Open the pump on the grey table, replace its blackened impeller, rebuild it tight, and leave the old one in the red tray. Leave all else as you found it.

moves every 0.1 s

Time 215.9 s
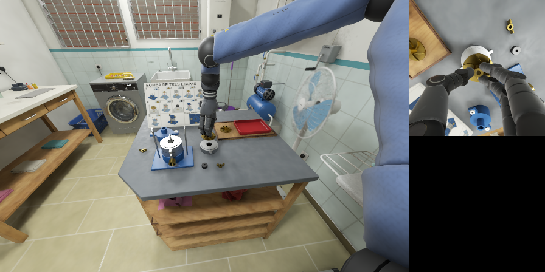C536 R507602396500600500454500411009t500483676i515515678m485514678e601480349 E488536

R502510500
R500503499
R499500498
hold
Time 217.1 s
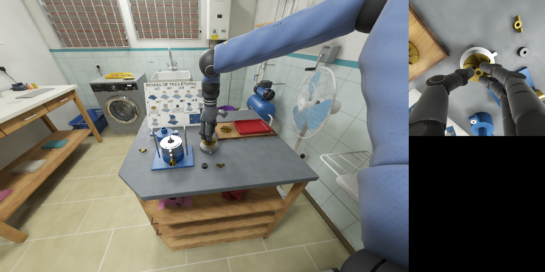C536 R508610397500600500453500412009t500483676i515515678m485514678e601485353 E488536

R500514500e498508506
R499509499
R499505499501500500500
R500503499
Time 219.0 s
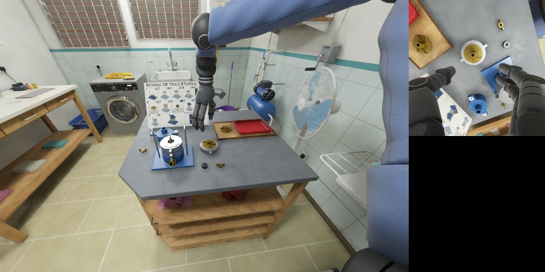C536 R501583394500600501453500412098t500439677i515559678m485559679e598472345 E488536

R471462487e477482493
R460475482e469487500
R452488479e464492505
R450496478e463497507
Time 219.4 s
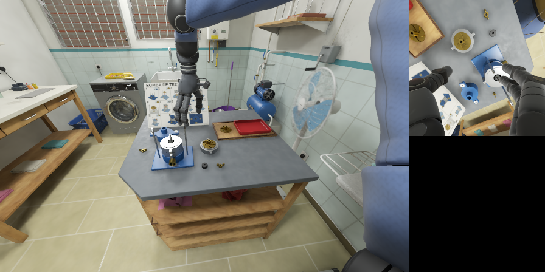C536 R484574387500600501453501412107t500435677i515564678m485564678e586465343 E488536

R450499478e463499508
R453498478e464500508
R459499481e469501507
R467501485500499501500e475503505
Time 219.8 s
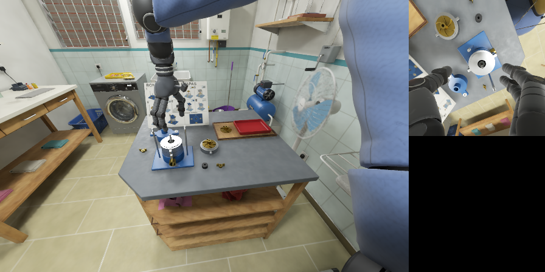C536 R465574379501600501453501412107t500434677i515564678m485564678e570464345 E488536

R480504490
R492506495
R498505498
hold
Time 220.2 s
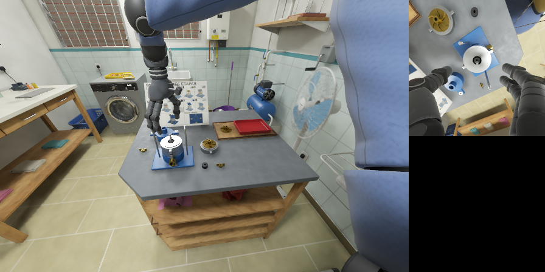C536 R462576377500600500453500412107t500434677i515564678m485564678e566465347 E488536

hold
hold
R499505498
R499513498
R500525498
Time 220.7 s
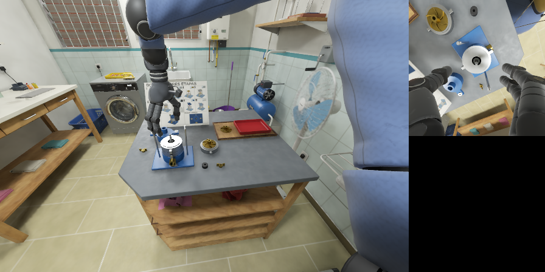C536 R462579377500600500453500411107t500434677i515564678m485564678e566467348 E488536

R500535499e497518516
R499540499e495520518
R499538498500499500500e496521517
R499530498e497518514
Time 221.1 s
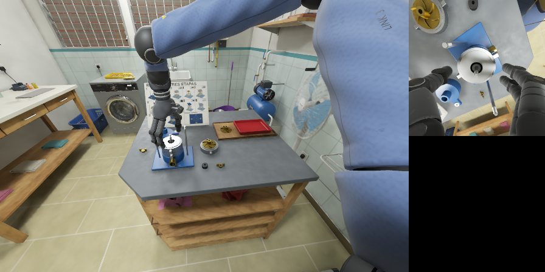C536 R462596377500600500454500411107t500434677i515564678m485564678e564475355 E488536

R499521499e499514510
R500513499e500510507
R500508499e500507505
R500503499
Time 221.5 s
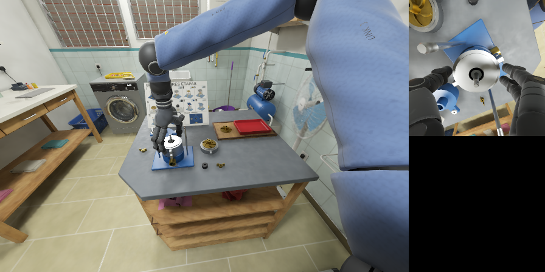C536 R462603377500600500454500411107t500434677i515564678m485564678e564478358 E488536

hold
hold
hold
Rt500507500i500495500m500496500
hold
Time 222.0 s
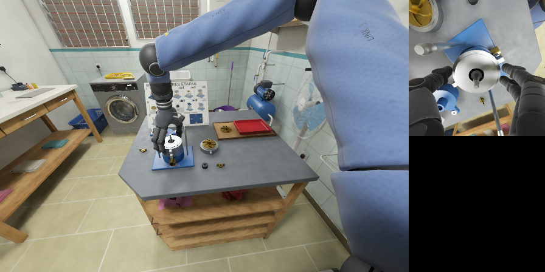C536 R462603377500600500454500411102t500438677i515562678m485563678e564479358 E488536

Rm500496500
Rt500497500i500495500m500496500
R499499498i500495500m500496500
Ri500495500m500496500
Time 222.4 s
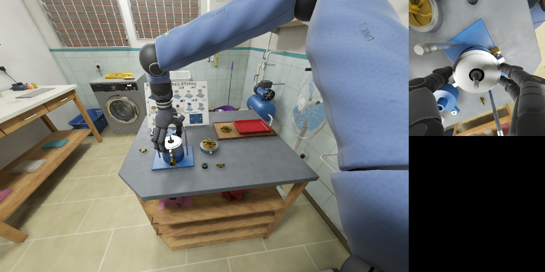C536 R462603377500600500454500411099t500437677i515557678m485558678e564479358 E488536

Ri500501500m500496500
Ri500501500m500495500
hold
Rt500506500i500497500m500498500
Rt500514500i500491500m500493500
Rt500522499i500485499m500487499
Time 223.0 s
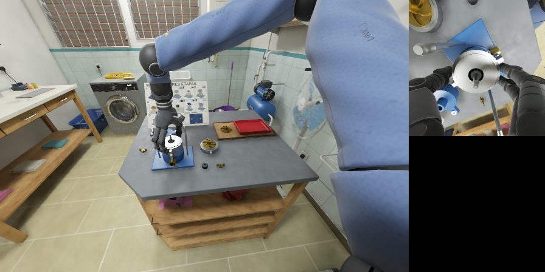C536 R462603377500600500454500411093t500439677i515555678m485555678e564479358 E488536

Rt500522499i500484499m500484499
Rt500522498i500483498m500482498
Rt500522498
Ri500483499
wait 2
R499494499
R499487499
